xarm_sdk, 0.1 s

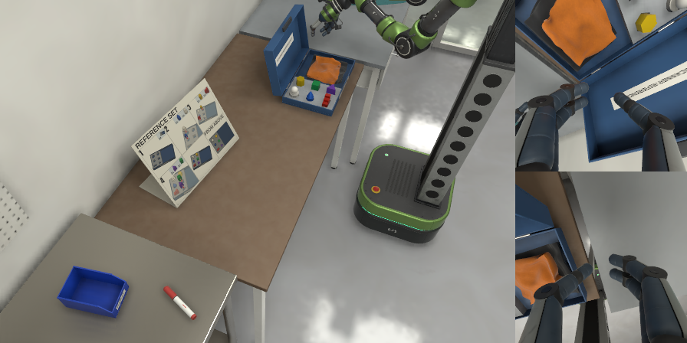R 602 -218 149, 1 -9 -100, -15 -99 9, 23, tips 0 -21 146, 12 19 147, -12 19 146. L 610 -24 223, 35 -10 -93, 62 77 15, 36, tips 0 27 146, 12 -26 146, -12 -26 146. Base. Camera 199 1644 1363, 24 -57 -78, -92 -39 -1
right.set_servo_cartesian([602.1, -218.3, 148.8, 175.0, -1.2, -8.5])
right.set_gripper_position(154)
right.move_thumb(0.0, -20.7, 145.8)
right.move_index(11.5, 19.5, 146.9)
right.move_middle(-11.5, 18.9, 146.5)
left.set_servo_cartesian([609.6, -23.7, 222.9, 170.9, 19.3, 138.5])
left.set_gripper_position(243)
left.move_thumb(0.0, 27.0, 145.5)
left.move_index(11.5, -26.0, 146.4)
left.move_middle(-11.5, -26.2, 146.5)
base.move(0.0, 0.0, 0.0)

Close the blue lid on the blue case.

right.set_servo_cartesian([601.4, -220.3, 150.0, 174.8, -0.9, -8.7])
right.set_gripper_position(156)
right.move_thumb(0.0, -20.8, 145.9)
right.move_index(11.5, 19.2, 147.2)
right.move_middle(-11.5, 19.0, 146.7)
left.set_servo_cartesian([643.8, -6.3, 274.6, 173.7, 8.7, 125.7])
left.set_gripper_position(242)
left.move_thumb(0.0, 27.4, 145.5)
left.move_index(11.5, -25.6, 146.3)
left.move_middle(-11.5, -26.3, 146.4)
